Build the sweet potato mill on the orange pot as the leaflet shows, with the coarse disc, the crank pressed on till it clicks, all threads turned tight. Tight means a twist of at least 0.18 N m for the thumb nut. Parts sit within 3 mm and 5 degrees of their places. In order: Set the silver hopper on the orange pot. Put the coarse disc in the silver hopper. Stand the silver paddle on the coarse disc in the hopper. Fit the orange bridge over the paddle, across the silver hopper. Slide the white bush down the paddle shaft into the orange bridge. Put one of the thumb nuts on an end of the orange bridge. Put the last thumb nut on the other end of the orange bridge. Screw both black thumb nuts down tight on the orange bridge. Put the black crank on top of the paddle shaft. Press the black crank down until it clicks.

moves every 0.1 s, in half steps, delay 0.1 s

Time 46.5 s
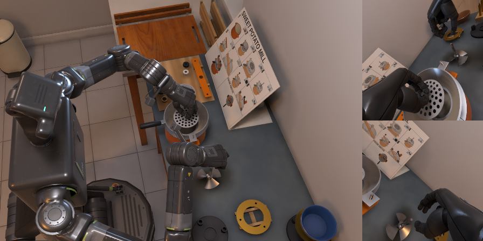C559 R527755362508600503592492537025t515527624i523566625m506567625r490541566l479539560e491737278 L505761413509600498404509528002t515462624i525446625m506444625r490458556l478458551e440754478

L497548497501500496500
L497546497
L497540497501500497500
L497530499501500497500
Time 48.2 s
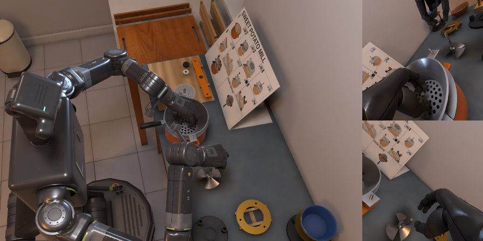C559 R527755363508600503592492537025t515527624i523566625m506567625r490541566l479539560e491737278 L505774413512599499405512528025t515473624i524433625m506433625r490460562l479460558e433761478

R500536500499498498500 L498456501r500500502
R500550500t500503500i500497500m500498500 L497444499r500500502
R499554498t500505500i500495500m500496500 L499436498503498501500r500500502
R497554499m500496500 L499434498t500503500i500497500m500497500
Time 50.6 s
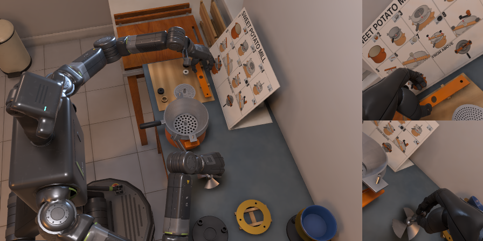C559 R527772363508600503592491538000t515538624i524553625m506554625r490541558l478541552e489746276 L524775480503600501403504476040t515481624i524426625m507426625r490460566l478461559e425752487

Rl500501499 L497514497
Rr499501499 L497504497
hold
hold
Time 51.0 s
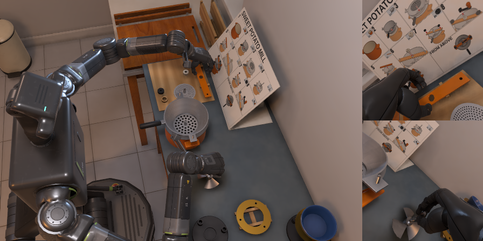C559 R527772363508600503592491538000t515538624i524553625m506554625r490542556l478542551e489746276 L524780481503600501403503476040t515481624i524426625m507426625r490460566l478461559e424754487

hold
L499496496
hold
R499496496
L499496496
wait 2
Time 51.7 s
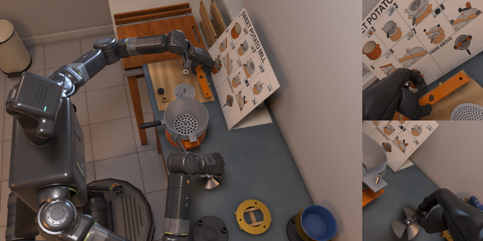C559 R528772363508600503592491538000t515538624i524553625m506554625r490542556l478542551e489746276 L524779481503600501403503476040t515481624i524426625m507426625r490460566l478461559e424754487

hold
R499488498
R497472499502498499500
R497448499502496499500
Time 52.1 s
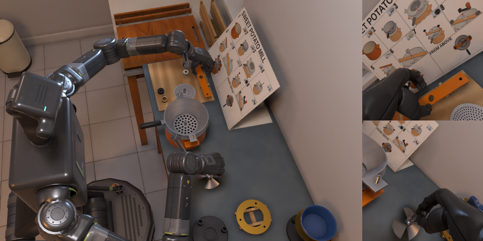C559 R528771363508600503592491538000t515538624i524553625m506554625r490542556l478542551e489745276 L524779481503600501403503476040t515481624i524426625m507426625r490460566l478461559e424754487

R497426497500494500500
R497404499500492500500t501510497i498494498m500495498r500501500
R496390501500488500500t501511497e514440510
R493386511500486500500
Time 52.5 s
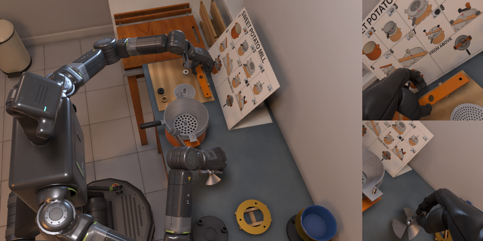C559 R527761363509600503591491541000t515538624i524553625m506554625r490542556l478542551e490740277 L524779481503600501403503476040t515481624i524426625m507426625r490460566l478461559e424754487

R487388523500484500500
R477402544500480500500
R470416563500476500500
R462440580500474500500
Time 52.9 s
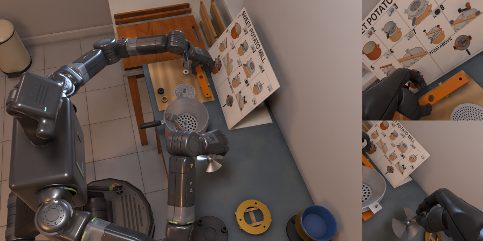C559 R525737368508600505585491551000t515539624i524553625m506554625r490543556l478542551e494728283 L524779481503600501403503476040t515481624i524426625m507426625r490460566l478461559e424754487

R457460592500472500500
R453480598500472500500
R453492600500472500500e506488576
R451496601502472499500e503488577
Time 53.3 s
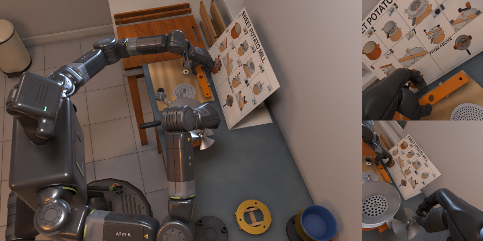C559 R518729385507600505574492566000t515539624i524553625m506554625r490543556l478542551e497722298 L524779481503600501403503476040t515481624i524426625m507426625r490460566l478461559e424754487

R453500598502474499500e498492577 Le501494502
R457520592502472499500
R463542580500472500500
R478564547500474500500
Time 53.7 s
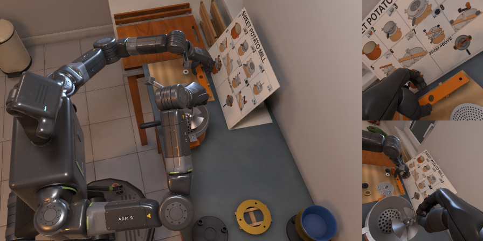C559 R509730406506600507560491579000t515539624i524553625m506554625r490543556l478542551e497720313 L524779481503600501403504476040t515481624i524426625m507426625r490460566l478461559e424753487

R489570518502480499500
R496558501502488499500
R497538497502494499500
R497516497
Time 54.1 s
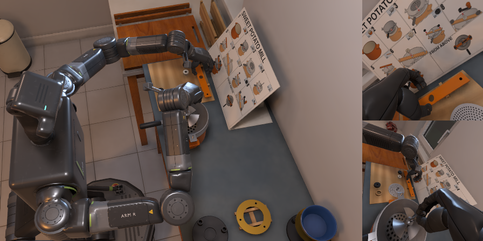C559 R506743413505600507548491587000t515539624i524553625m506554625r490543556l478542551e496729316 L524779481503600501403503476040t515481624i524426625m507426625r490460566l478461559e424753487

R499504496500498500500
hold
R499496498
hold
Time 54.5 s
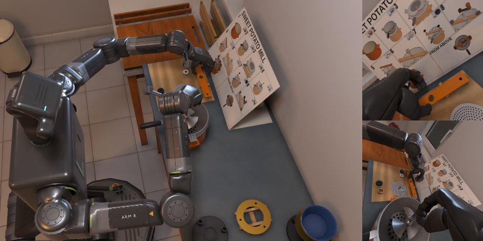C559 R506745413505600507547491588000t515539624i524553625m506554625r490543556l478542551e496731315 L524779481503600501403504476040t515481624i524426625m507426625r490460566l478461559e424753487

R497500497
R497510497500496500500
R499520496498494501500
R499524496498494501500
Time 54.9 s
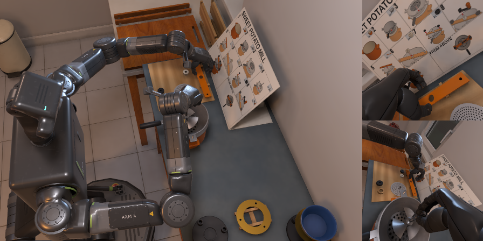C559 R506746413505600507546491588000t515539624i524553625m506554625r490543556l478542551e496732315 L524779481503600501403503476040t515481624i524426625m507426625r490460566l478461559e424753487

R499524496
R497524497
R497520497
R497516497
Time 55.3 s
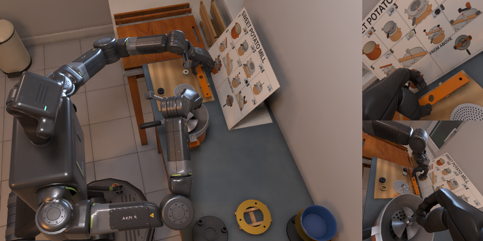C559 R506752412504600506544493590000t515539624i524553625m506554625r490543556l478542551e496735314 L524779481503600501403503476040t515481624i524426625m507426625r490460566l478461559e424753487

R499510498t501508497i499496499m500496498l500499501
R499506498t500500499i500503500m500503499r500498504l501498503
Rt500491500i500510500m500510500r501496506l501498506
Rt500489500i500513500m500512500r500499505l501498507
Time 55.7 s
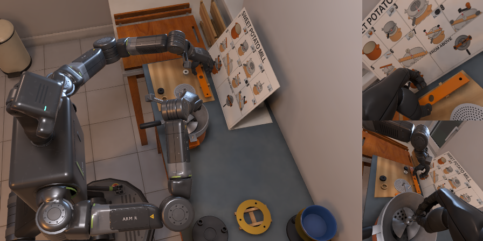C559 R506755412504600507544492590001t515538624i524554626m507555625r490542557l478541552e496737314 L524779481503600501403503476040t515481624i524426625m507426625r490460566l478461559e424753487

Rt500489501i500511500r500500503
Rt500494500i500505500r500500502
Rt500498500r500499503l500500501
Rr500500502 L499498498
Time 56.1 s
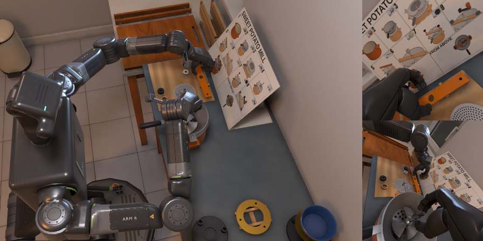C559 R506755412504600507544492590025t515527625i524567625m507567625r490540563l479539559e496737314 L524779481503600501403503476040t515481624i524426625m507426625r490460566l478461559e424753487

R497488497499498498500r500500502 L499506498502498499500
R498474494t500498500i500503500m500503500 L497514499
R499456485t500493500i500508500m500508500r500500501 L497528497
R501448472500502500500e504466486 L497534499t500497500i500503500m500503500
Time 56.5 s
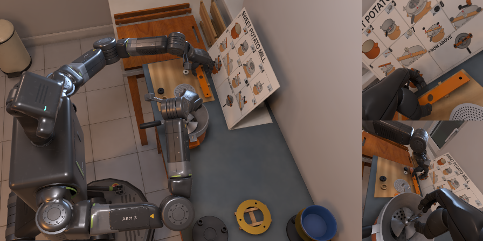C559 R506752412505600506543492590028t515525624i524568625m507569625r490540566l478539559e496736314 L524782481504600501403504475040t515481624i524426625m507426625r490460566l478461559e424754487

R506450454500504500500t500495500 L499532496t500495500i500505500m500505500
R509460438500506500500 L499520498i500505500
R509470427500506500500 L499510496t500496500i500505500m500505500
R509476425500508500500 Lt500496500i500505500m500505500
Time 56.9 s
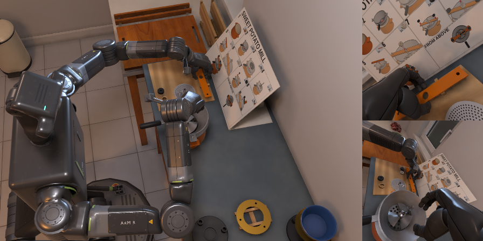C559 R507743403505600506546492589040t515519624i524575625m507575625r490540566l478539559e497731308 L524788481503600501403504475031t515476624i524431625m507431625r490460566l478461559e423756486

R509476425501508502500 Lt500496500i500505500m500505500
R509478427501506502500 Lt500498500i500501500m500501500
R509476427500506500500 Lt501492498i499503499m499503498r500499499l501499499
R509476427500506500500 Lt501486496i499505498m499505497r500500497l501500497
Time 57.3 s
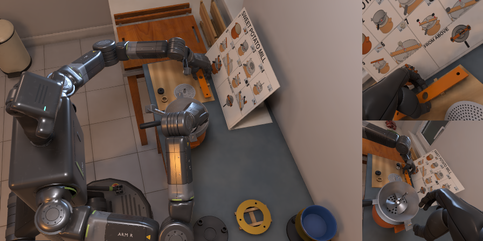C559 R509739389505600507550492586041t515519624i524575625m507575625r490540566l478539559e496730296 L524788481504600501403504475028t515476625i524433626m507433626r490460566l478461559e423756486

R511476425500506500500 Lt501485496i499506498m499506497l501500497
R511476425500506500500 Li499508498m500507498r500500497l501500497
R509478425500508500500 Lr500500497l501500497
R509476427500508500500 Lr500500497
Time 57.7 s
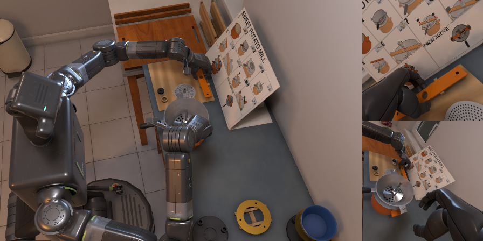C559 R512735374505600506554492584041t515519624i524575625m507575625r490540566l478539559e494730285 L524788481504600501403504475026t515474624i524434625m506433625r490460562l480461556e423756486

R509476427501506502500e480492441 Lr500500497l500500498
R510476429500506500500
R508482442500506500500 Lr500499497l500499498
R503486459
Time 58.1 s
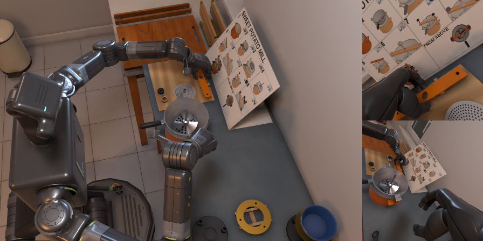C559 R514731362505600507557491582041t515519624i524575625m507575625r490540566l478539559e490728274 L524788481504600501403504475025t515474624i524434625m506434625r491460559l479461554e423756486

R501492478
Lr499499499l500499499
R499498498
hold
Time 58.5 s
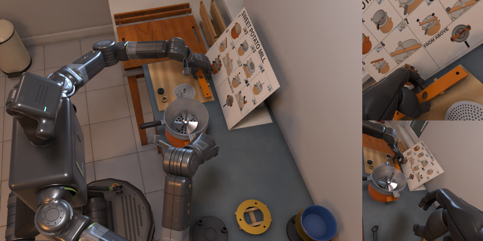C559 R514729357505600506558492581041t515519624i524575625m507575625r490540566l478539559e489728270 L524788481504600501403504475026t515474624i524434625m506434625r490459557l479459552e423756486

Lr500499499l500499499
L497492499
L497480499
L497460499
L499436498
L497412492
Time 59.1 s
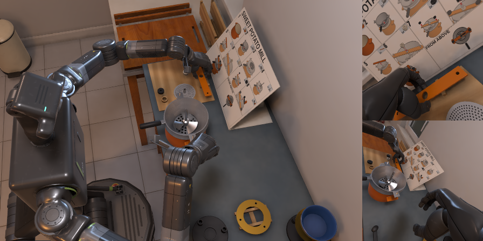C559 R514729357505600506558492581041t515519624i524575625m507575625r490540566l478539559e489728270 L524786481504600501403504475026t515474624i524434625m506434625r490458556l478458551e423755487

L494394483
L490394465
L483404444
L478424421e527476493
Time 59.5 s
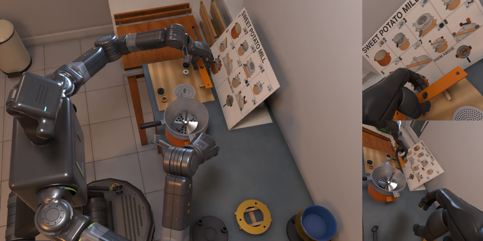C559 R514729357505600506558492581041t515519624i524575625m507575625r490540566l478539559e489728270 L524766478504600502403504475026t515474624i524434625m506434625r490458556l478458551e427750487

L474442403e527482491
L471458394
L470466392
L470468392
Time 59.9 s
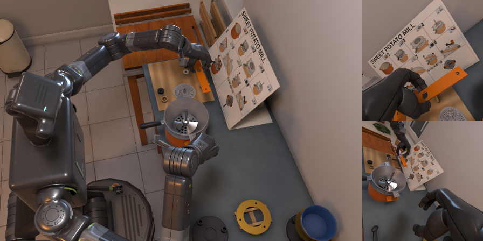C559 R514729357505600506558492581041t515519624i524575625m507575625r490540566l478539559e489728270 L519755461504600502403504475025t515474624i524434625m506434625r490458556l478458551e432746485

L470470392
L469468390e549478471
L469468390499502503500e545454478
L470468392e542432482
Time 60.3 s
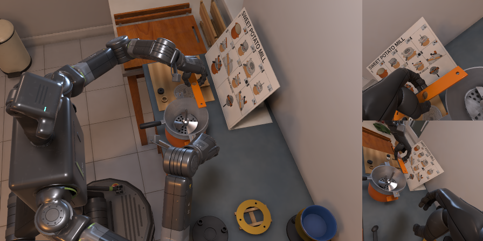C559 R514729357505600506558492581041t515519624i524575625m507575625r490540566l478539559e489728270 L513749439504600502403504475025t515474624i524434625m506434625r490458556l478458551e441744480

L471470396e543424477
L473478406e538430475
L477492425e528448478
L485508450e515466487
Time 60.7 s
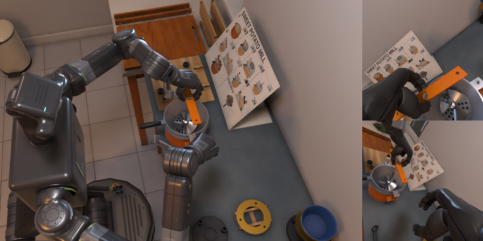C559 R514729357505600506558492581041t515519624i524575625m507575625r490540566l478539559e489728270 L508744419503600502403504476025t515474624i524434625m506434625r490458556l478458551e449731476

L492518475e502486499
L496518495e497500503
Le496504506
L499500503
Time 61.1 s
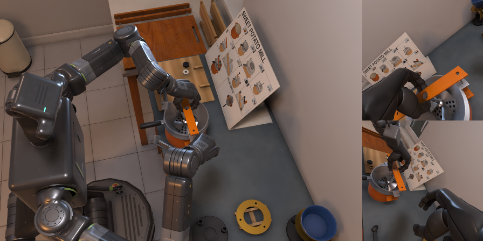C559 R514729356505600507558491581041t515519624i524575625m507575625r490540566l478539559e489728270 L506746412503600501403503476025t515474624i523434625m506434625r490458556l478458551e451727474

hold
L497498499
hold
hold
L498498501
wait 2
L497506503501500497500
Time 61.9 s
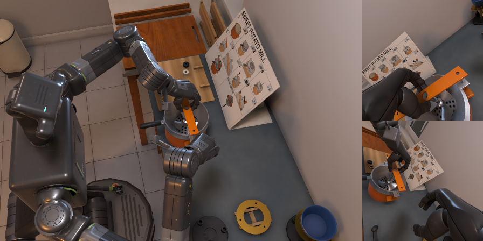C559 R514729357505600506558492581041t515519624i524575625m507575625r490540566l478539559e489728270 L506747413503600501403503476025t515474624i523434625m506434625r490458556l478458551e451727474

L496516506
L495526504
L498528501
L498526501
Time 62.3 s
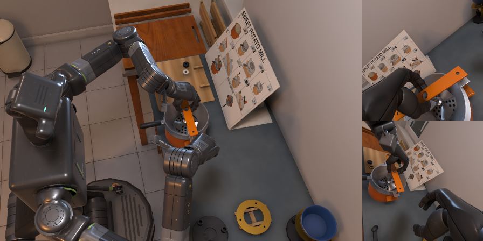C559 R514729357505600506558492581041t515519624i524575625m507575625r490540566l478539559e489728270 L506751413504600502403504476025t515474624i523434625m506434625r490458556l478458551e450729475

L498522501
L498512501
hold
hold
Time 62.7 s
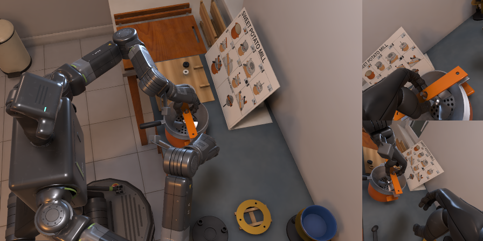C559 R514729357505600506558492581041t515519624i524575625m507575625r490540566l478539559e489728270 L506755413504600502403504476025t515474624i524434625m506434625r490458556l478458551e449731476

hold
L497498499
L497498497
L497502497501500502500
L497504499
L498504501
L498502501t500486496r499499500
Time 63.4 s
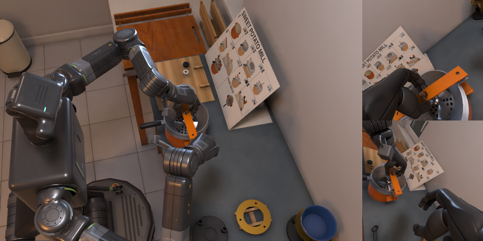C559 R514729357505600506558492581041t515519624i524575625m507575625r490540566l478539559e489728270 L506756413503600502403503476025t515474624i523434625m506434625r490458556l478458551e449732476

hold
hold
hold
L497506499
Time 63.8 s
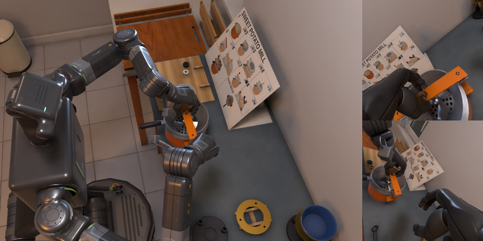C559 R514729357505600506558492581041t515519624i524575625m507575625r490540566l478539559e489728270 L506756413503600502403503476025t514474624i523434625m506434625r489457556l478458551e449732476

L497512499
L497516499
L498514501t500490498i500505499m500506498
L498510501t500497499i500502499m500502499
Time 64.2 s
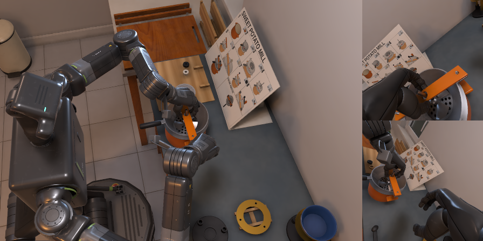C559 R514729357505600506558492581041t515519624i524575625m507575625r490540566l478539559e489728270 L506759413503600502403503476025t514474624i523434625m506434625r489457556l478458551e449733476

L498504501t500501500i500499500m500499500
Lt500501500
Lt500501500i500498500m500498500
Lt500502500i500497500m500497500
Lt500505500i500494500m500493500r500501501l500501501
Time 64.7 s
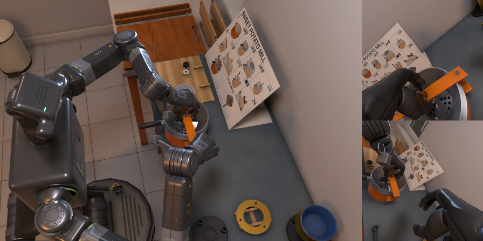C559 R514729357505600506558492581041t515519624i524575625m507575625r490540566l478539559e489728270 L506760413503600502403503476029t514476624i524432625m507432625r489457556l478458551e449734476

Lt501505500i500494500r500501504
Ll501502505
L497496499i500498500r500501507l501501504
L497486499l501502504
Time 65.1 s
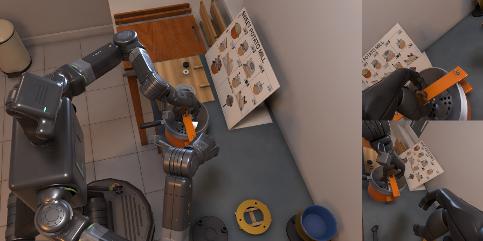C559 R514729357505600506558492581041t515519624i524575625m507575625r490540566l478539559e489728270 L506760413503600502403503476041t515481624i524426625m507425625r490459559l478460553e449734476

L497472499r500501505l501502503
L498456501r500500502l500501503
L498444501t500499500m500501500r500500502l500499503e507466496
L498432501t500495500i500502500m500503500r501500500l500499501e507458496
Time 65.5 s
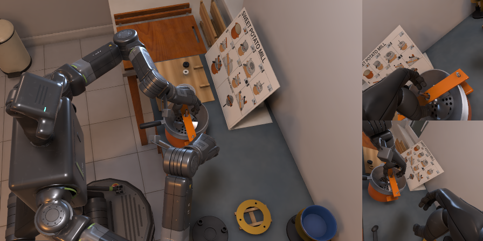C559 R514729357505600506558492581041t515519624i524575625m507575625r490540566l478539559e489728270 L506756413503600502403503476042t515482624i524425625m507425625r490460565l479462558e450732475

L497434509t500499500i500501500m500501500r500500501l500499501e497448503
L499458542t500495500i500503500m500503500r500500499e469460527
L500488580t500501500i499500500m500499500r499500500e441486549
L500514606i500499500r500501500e423514560
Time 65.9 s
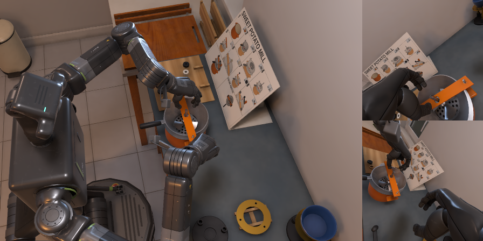C559 R514730356505600507558492581041t515519624i524575625m507575625r490540566l478539559e489728270 L506745416503600502403504476037t515479624i524427625m507427625r490460566l478461559e448723477

L500526612i500499500r500500501
L500532614499500498500
L501532609
L501532609
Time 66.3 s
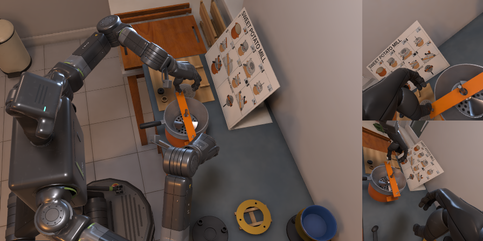C559 R514729357505600507558492581041t515519624i524575625m507575625r490540566l478539559e489728270 L506748435503600502403503476038t515479624i524426625m507426625r490460566l478461560e432727488

L501532609
L499532610
L499532610
L501532609
